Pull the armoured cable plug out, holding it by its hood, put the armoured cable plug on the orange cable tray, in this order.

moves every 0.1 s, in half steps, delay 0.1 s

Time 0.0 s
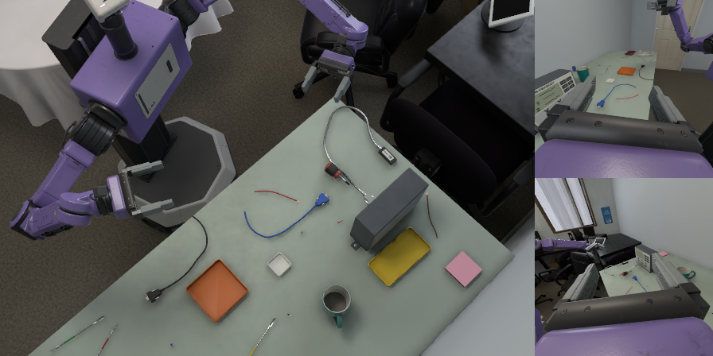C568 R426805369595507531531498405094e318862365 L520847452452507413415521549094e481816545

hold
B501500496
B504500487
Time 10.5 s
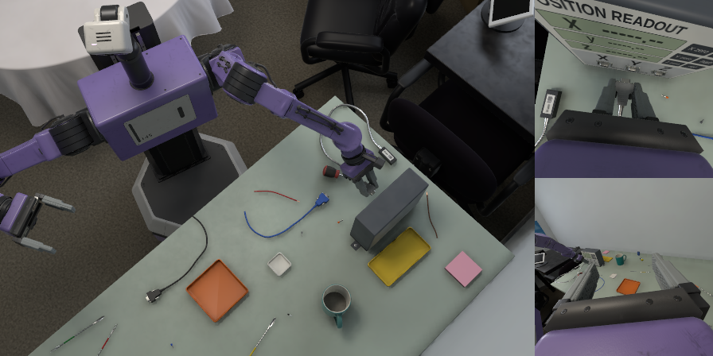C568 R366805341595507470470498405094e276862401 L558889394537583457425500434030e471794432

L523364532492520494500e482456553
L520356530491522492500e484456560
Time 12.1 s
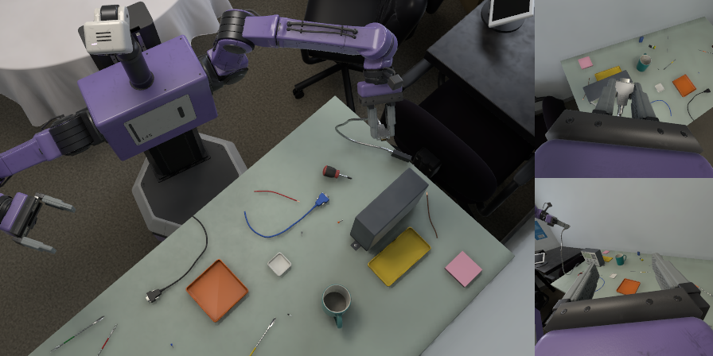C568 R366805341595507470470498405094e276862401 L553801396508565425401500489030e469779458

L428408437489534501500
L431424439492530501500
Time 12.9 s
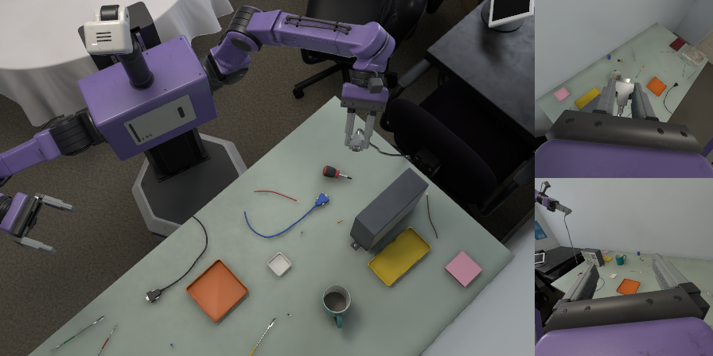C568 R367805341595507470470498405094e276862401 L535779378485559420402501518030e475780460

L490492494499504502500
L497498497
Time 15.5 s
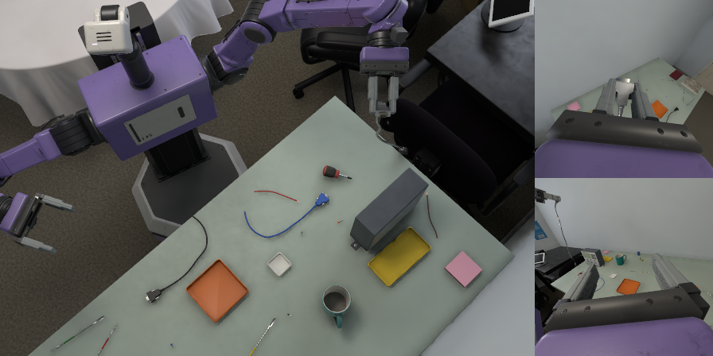C568 R367805341595507470470498405094e276862401 L548758389497536407400500504030e482781467

L507460504490492499500
L503474503
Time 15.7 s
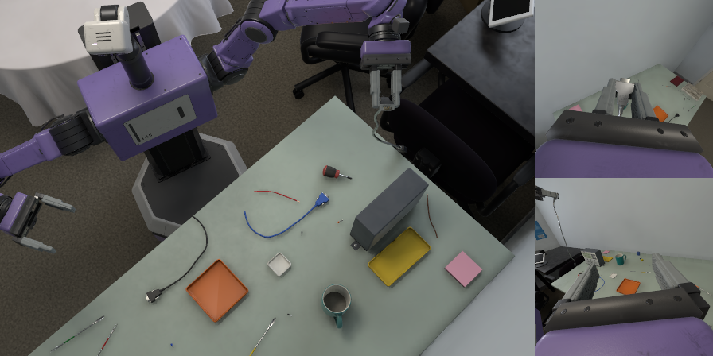C568 R366805341595507470470498405094e276862401 L549753390500532405400500500030e483781467

hold
hold
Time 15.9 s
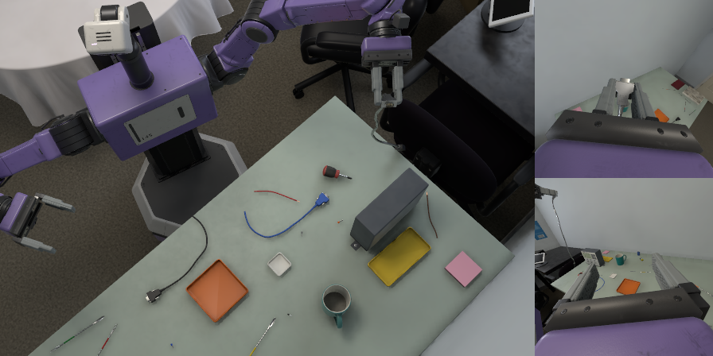C568 R366805341595507470470498405094e276862401 L549751390502530405400501499030e483781467

L500498500
hold
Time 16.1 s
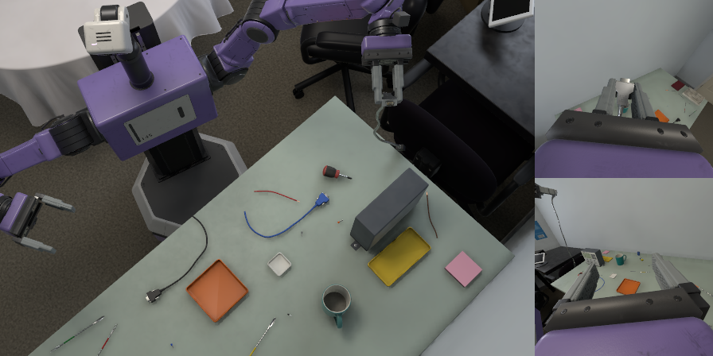C568 R366805341595507470470498405094e276862401 L549750390502530404400501498030e484781467

hold
hold
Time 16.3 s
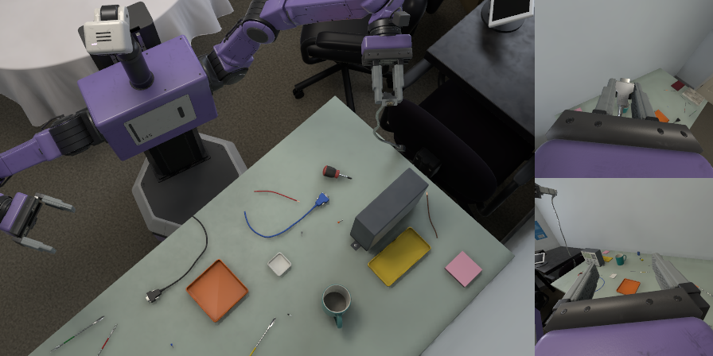C568 R366805341595507470470498405094e276862401 L549750390502529404400501498030e484781467

hold
hold
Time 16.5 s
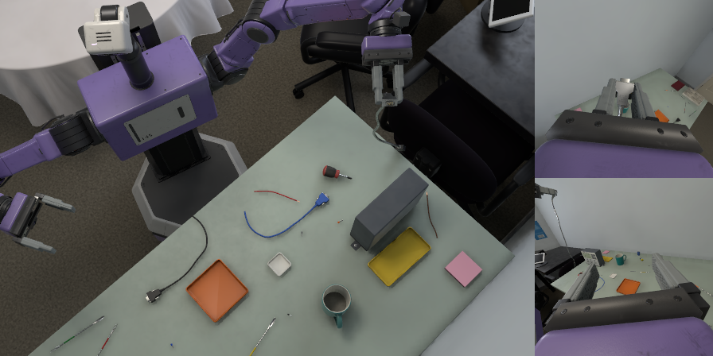C568 R366805341595507470470498405094e276862401 L550750390502530404400501498030e484781467

L502492488500498500500
L505484473501496498500
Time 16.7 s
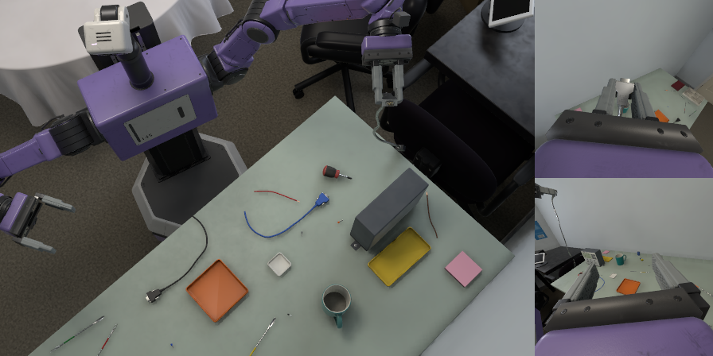C568 R366805341595507470470498405094e276862401 L550750390502530404400501498030e484781467

L504484449501494496500
L500492432501492493500
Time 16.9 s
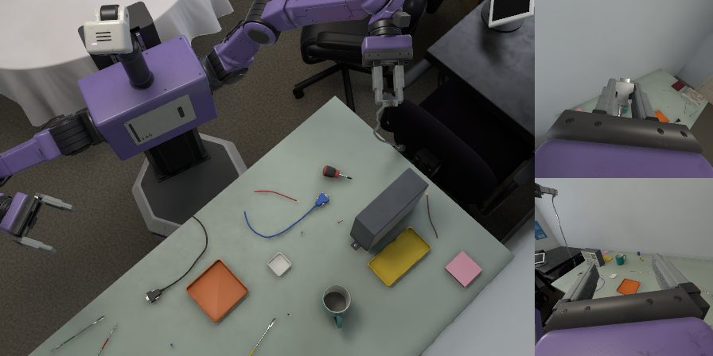C568 R366805341595507470470498405094e276862401 L550749389502530405400501498030e485782466

L486516430502490491500e455490460
L469542437502490491500e407468471
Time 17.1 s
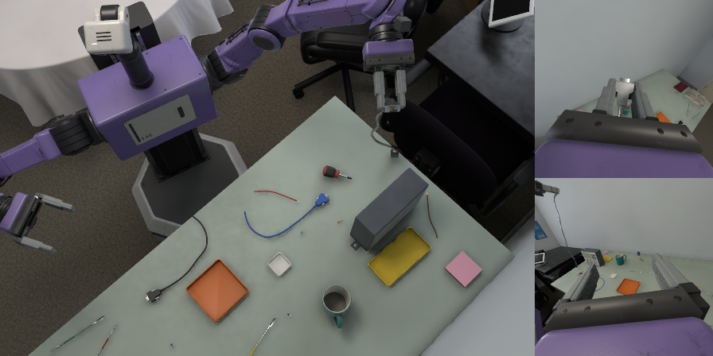C568 R367805341595507470470498405094e276862401 L550749384505530405400502496030e488784462

L456564455502490491500e374456482
L446578470502490491500e364462490
